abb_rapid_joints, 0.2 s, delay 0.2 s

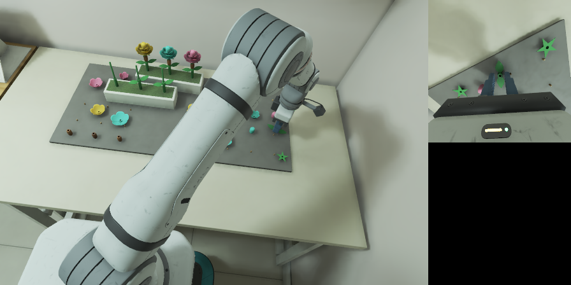R joints 35 50 85 0 45 77, 565 -354 30, -1 1 -100, -93 37 1, 22. Torso joints 495. Base. Camera 13 -130 738, 54 -2 -84, 9 -99 8
MoveAbsJ [35.1,50.4,85.1,0.2,45.0,76.8], vmax, fine, tool0;
g_MoveTo 21.7;
Set_torso [495.3];
Set_base [0.0,0.0,0.0];

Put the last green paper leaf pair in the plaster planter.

MoveAbsJ [35.0,50.5,85.5,-0.2,44.1,77.7], vmax, fine, tool0;
g_MoveTo 18.7;
Set_base [0.1,0.0,0.0];
